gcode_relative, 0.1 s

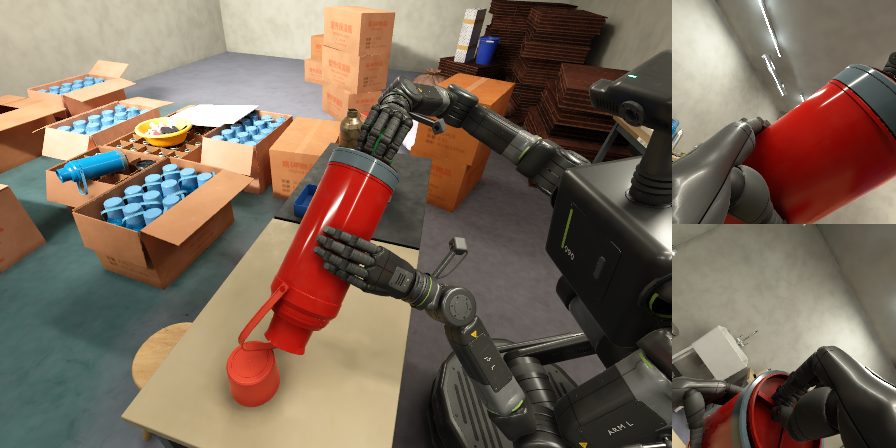R 565 -25 370, 40 68 -62, -9 70 71, 0, tips 14 38 124, 21 52 126, 4 53 125, -13 51 120, -27 49 109. L 625 56 261, 82 -57 0, -40 -57 -72, 96, tips -4 4 122, 20 -126 111, 2 -126 114, -14 -125 110, -29 -120 90. Camera 638 487 634, 0 -79 -62, -100 -3 4

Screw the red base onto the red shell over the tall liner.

T1 G91 G1 X0.8 Y2.8 Z2.4 A3.6 B6.2 C-6.2 S0.0
T1 M100 (middle) 0.0 0.9 0.5
T2 G91 G1 X0.3 Y-0.4 Z-0.3 A-0.2 B-0.3 C0.5 S96.0
